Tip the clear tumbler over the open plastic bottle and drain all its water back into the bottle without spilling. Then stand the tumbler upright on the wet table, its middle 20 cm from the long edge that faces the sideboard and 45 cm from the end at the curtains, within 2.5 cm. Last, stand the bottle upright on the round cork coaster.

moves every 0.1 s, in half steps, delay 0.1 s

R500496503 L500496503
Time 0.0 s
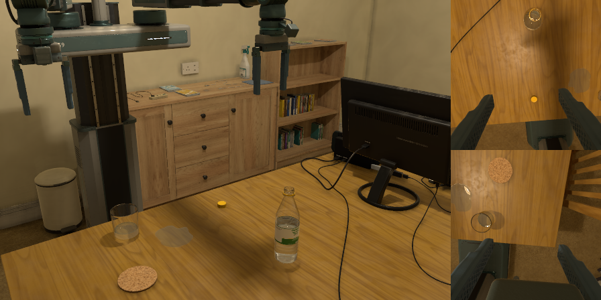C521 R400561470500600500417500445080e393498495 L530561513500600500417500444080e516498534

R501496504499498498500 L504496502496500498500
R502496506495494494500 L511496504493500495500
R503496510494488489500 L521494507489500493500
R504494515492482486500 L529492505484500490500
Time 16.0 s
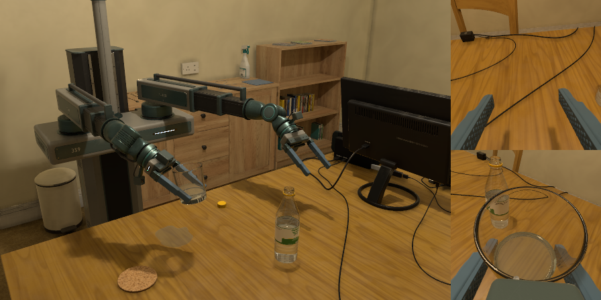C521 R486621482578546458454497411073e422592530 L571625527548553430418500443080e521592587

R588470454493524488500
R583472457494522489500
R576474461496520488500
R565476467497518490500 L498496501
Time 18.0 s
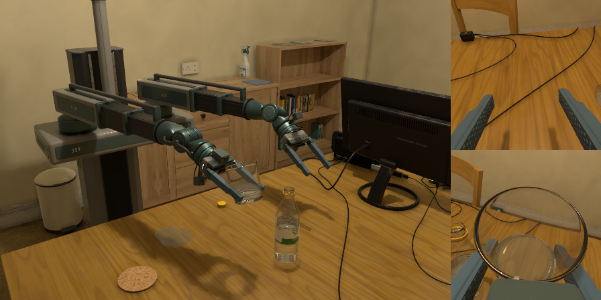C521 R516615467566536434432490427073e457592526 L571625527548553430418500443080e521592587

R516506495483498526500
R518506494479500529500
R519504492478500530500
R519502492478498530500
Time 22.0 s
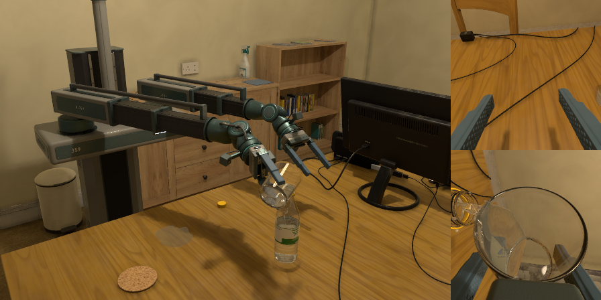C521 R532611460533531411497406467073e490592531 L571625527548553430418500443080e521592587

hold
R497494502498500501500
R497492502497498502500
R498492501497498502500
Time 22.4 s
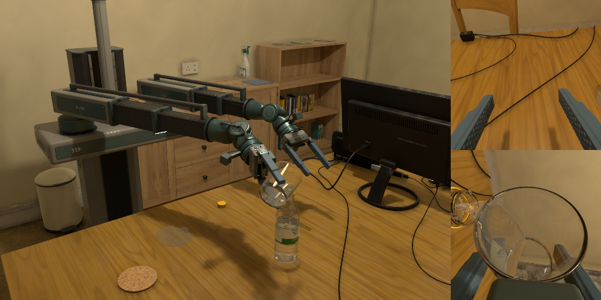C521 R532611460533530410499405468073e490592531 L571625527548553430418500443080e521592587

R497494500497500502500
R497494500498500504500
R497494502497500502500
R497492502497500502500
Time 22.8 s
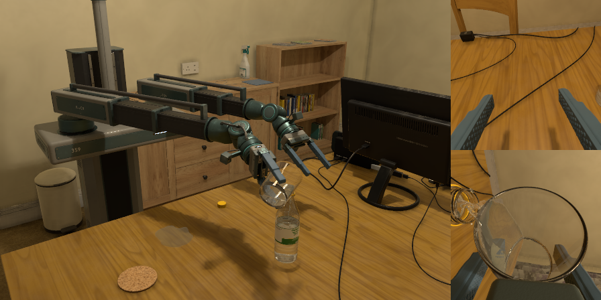C521 R532611460532529410502405469073e490592531 L571625527548553430418500443080e521592587

R498492501497500502500
R500494503497500502500
R500494503497500502500
R497492502497500502500
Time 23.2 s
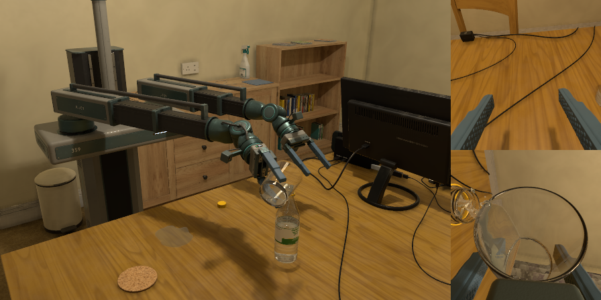C521 R532610460532529410504404471073e491592531 L571625527548553430418500443080e521592587

R497494502497498502500
R498494501498498504500
R498494501498500504500
R498492501497500502500
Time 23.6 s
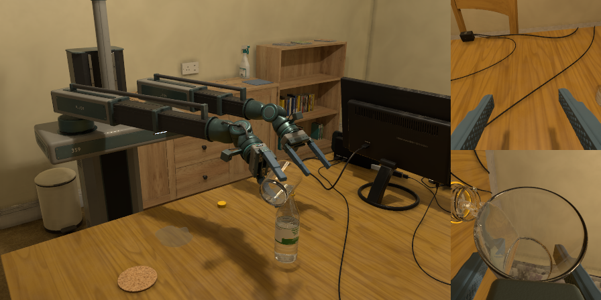C521 R532610460531528409507404473073e491592531 L571625527548553430418500443080e521592587

R497492502497500502500
R497492502497500502500
R498492501497500502500
R498492501498500504500
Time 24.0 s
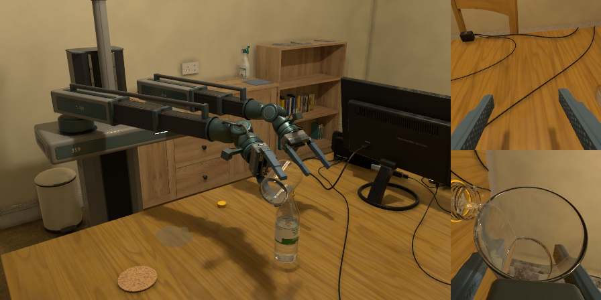C521 R532609460531527409509404475073e491592532 L571625527548553430418500443080e521592587

R498494501497500505500
R498492504
R497492502497500502500
R498492501497500502500
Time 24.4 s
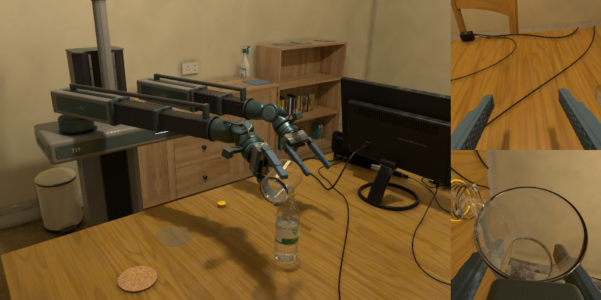C521 R532609460530526408512404477073e491592532 L571625527548553430418500443080e521592587

R498492501497500505500
R498492501497500505500
R497492502498500504500
R497492502497498502500
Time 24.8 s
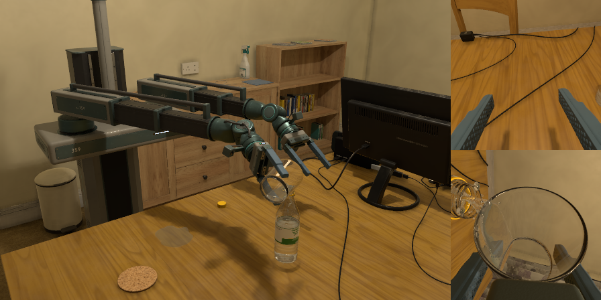C521 R532608460529525408516404479073e492592533 L571625527548553430418500443080e521592587

R498492501497498505500
R498492501497500505500
R500492503497500505500
R498492504497500505500
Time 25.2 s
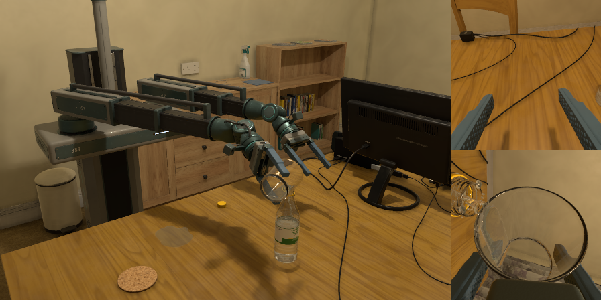C521 R532607461529524407520404481073e492592533 L571625527548553430418500443080e521592587

R497492502497500505500
R498490501495500504500
R498492501497500502500
hold
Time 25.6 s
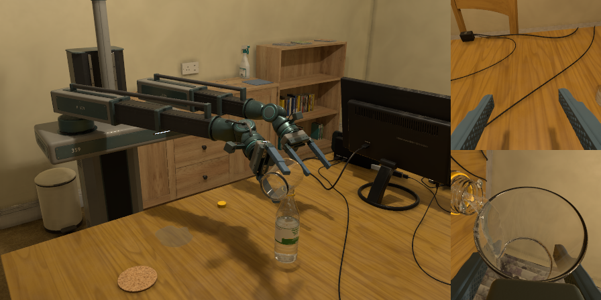C521 R532607461528523407523404483073e493592533 L571625527548553430418500443080e521592587

hold
hold
hold
hold
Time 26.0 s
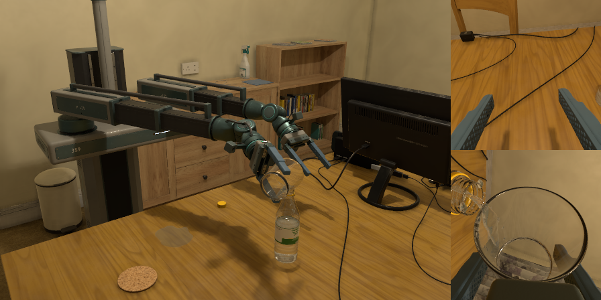C521 R532607461528523407523404483073e493592534 L571625527548553430418500443080e521592587

hold
R497492502498500504500
R498490504495500507500
R501490504495500507500
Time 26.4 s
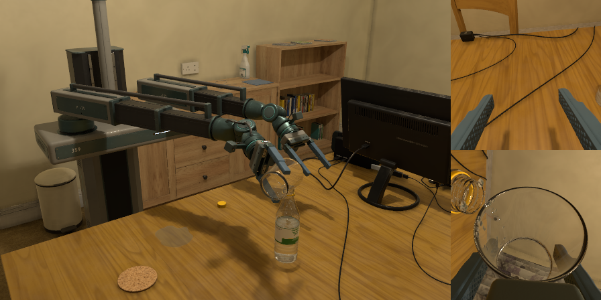C521 R532606461528522407526405485073e493592534 L571625527548553430418500443080e521592587

R500490503495500507500
R498490504496500508500
R498490504495500509500
R501490504495502509500
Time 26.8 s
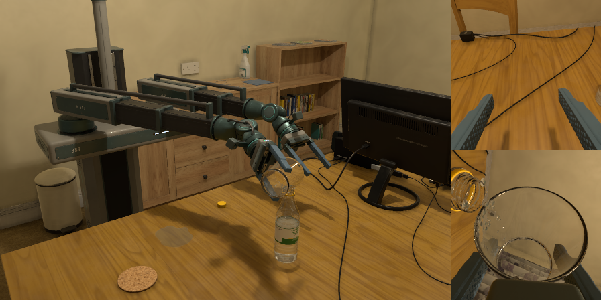C521 R532605462526521406531406488073e494592535 L571625527548553430418500443080e521592587

R501488504493502511500
R499488506493500511500
R499490506494500512500
R501490507494502512500
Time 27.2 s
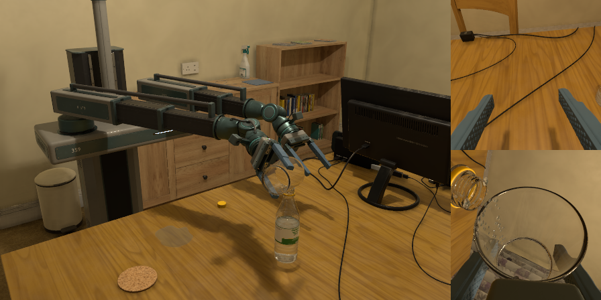C521 R533604462524519405539408492073e496592536 L571625527548553430418500443080e521592587

R501488507493502511500
R499490506495502509500
R500492503496500508500
R500492503497500505500
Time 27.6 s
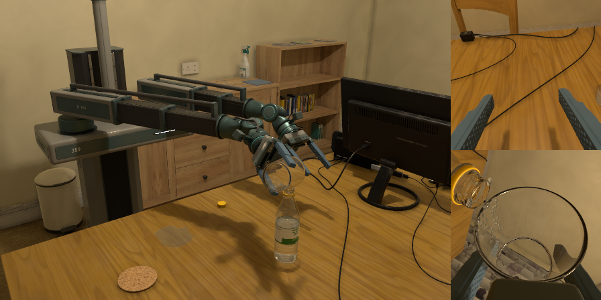C521 R534603463521517404546412495073e498592537 L571625527548553430418500443080e521592587

hold
R497494502498500501500
hold
hold
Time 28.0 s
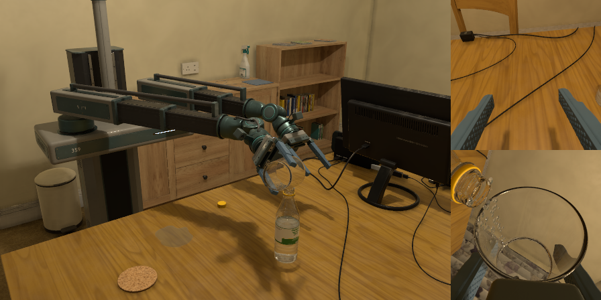C521 R534603464521516404548412496073e498592538 L571625527548553430418500443080e521592587

hold
hold
hold
hold
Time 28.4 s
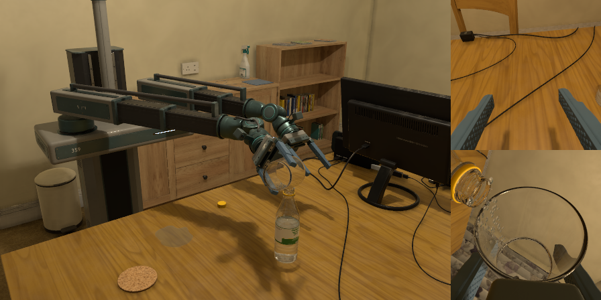C521 R534603464521516404548412496073e498592538 L571625527548553430418500443080e521592587

hold
R498496497501502494500
R497496490503502488500
R496496482505502481500
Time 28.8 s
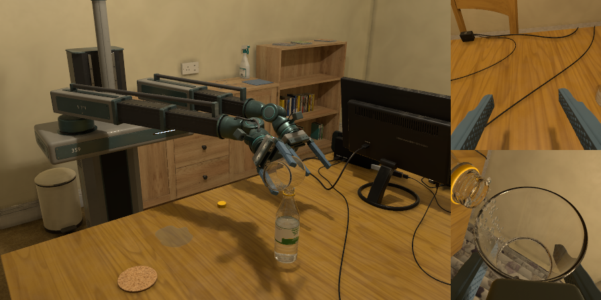C521 R534603463521517404544410494073e498592537 L571625527548553430418500443080e521592587

R495498478507502474500 L497496500
R496498475508502468500 L496496498
R495498474510504467500 L492494496
R493498475510504467500 L487492493499500498500
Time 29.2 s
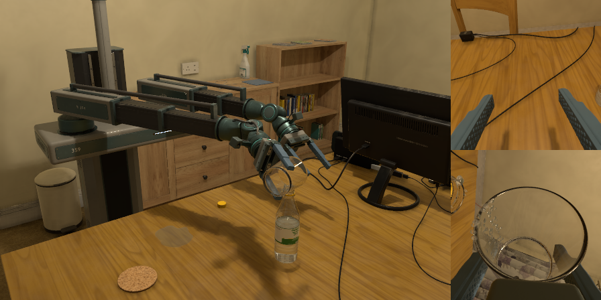C521 R533603457523518404523403488073e497592531 L571625527548553430418500443080e521592587

R492498473510504467500 L481492489
R490500475511502466500 L476490486496502498500
R490502477511502466500 L474490483
R484504480514502466500 L472490481
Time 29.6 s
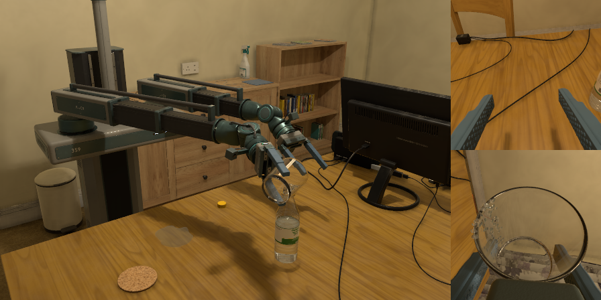C521 R532604451525519405498402480073e495592526 L566624523548551429417500444080e517592585

R481508482515502468500 L472490481498500497500
R477510487517500469500 L468488479498502497500
R475514491519500470500 L464486477496502498500
R469518496521498471500 L463486476495502497500
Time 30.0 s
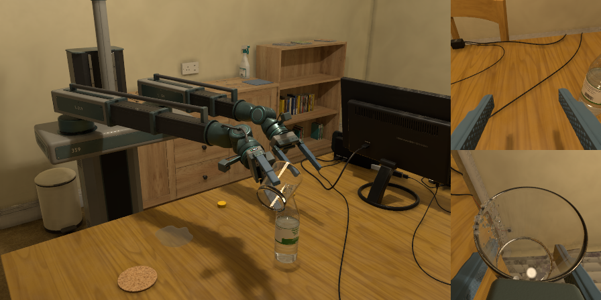C521 R527608448530524408474409468073e488592522 L560623519548549427417500444080e512592582

R465522504522496473500 L462486474
R460526514524494476500 L462486474496502498500
R456530522527492479500 L461486472496502498500
R452532533528490481500 L461486472495502497500
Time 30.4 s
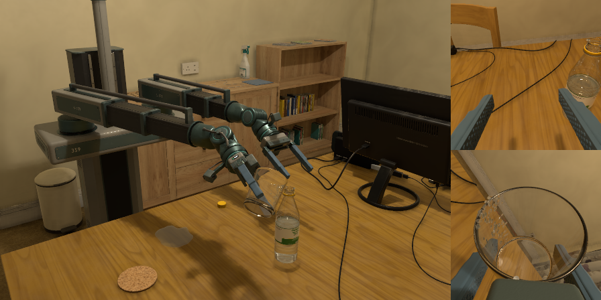C521 R519614450539535415460423451073e475592521 L552621513548546426416500445080e505592578

R447532539529488482500 L459486474
R444532549530486487500 L461488477496502498500
R439532555531484488500 L463486476496502498500
R438530564531484488500 L466488476496502498500
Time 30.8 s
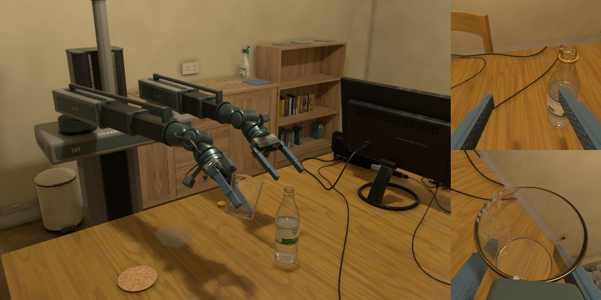C521 R508622460552547428458441431073e457592523 L544619507548543424416500446080e498592575

R436528568531482491500 L467488478496502498500
R434526572529482492500 L470488481
R433524576529482492500 L470488481498500497500
R431520580531482494500 L474490483498502497500
